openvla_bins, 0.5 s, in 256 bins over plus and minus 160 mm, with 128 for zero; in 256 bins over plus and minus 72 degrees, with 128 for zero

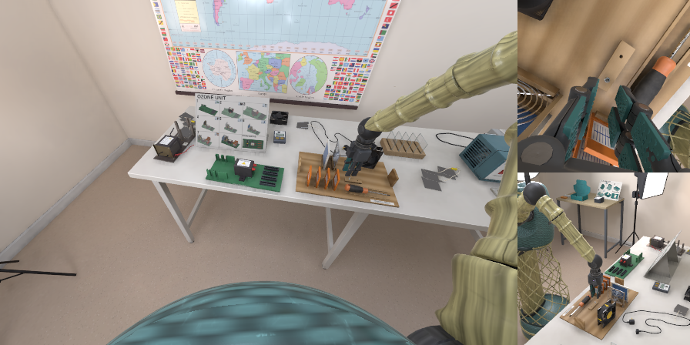R 433 -11 915, 0 70 72, 6 72 -69, 25. Camera 731, 0 -70 -72

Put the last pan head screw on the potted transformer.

128 147 147 128 128 128 57
